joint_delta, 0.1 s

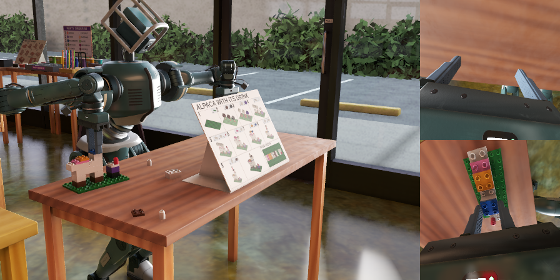R joints 126 91 -112 120 -83 102 -56, 328 -409 117, 0 0 -100, -100 7 0, 31. L joints 113 94 -96 137 102 -103 44, 269 352 116, -1 0 -100, 0 -100 0, 110. Torso joints 220. Base. Camera 1520 -1263 503, -62 74 -24, 77 64 1

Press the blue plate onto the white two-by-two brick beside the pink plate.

R499500502499504501500515 L501500502500502498500500 B500500500
